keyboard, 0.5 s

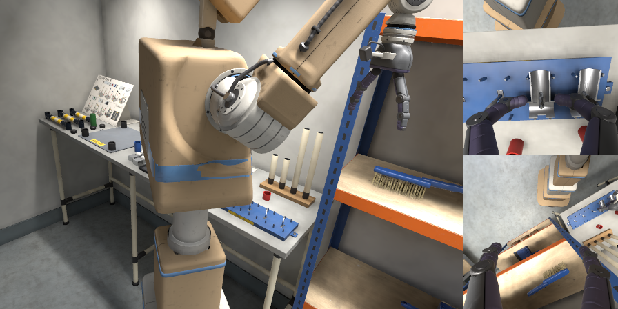R 338 138 641, 0 100 0, -34 0 94, 126, tips 0 -74 146, 0 74 147. L 80 638 1040, 0 100 0, -80 0 60, 40, tips 0 28 130, 0 -28 131. Base. Camera 670, 4 39 92, 99 -10 0

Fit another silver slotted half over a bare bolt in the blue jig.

L> a21 r59 w17 e14
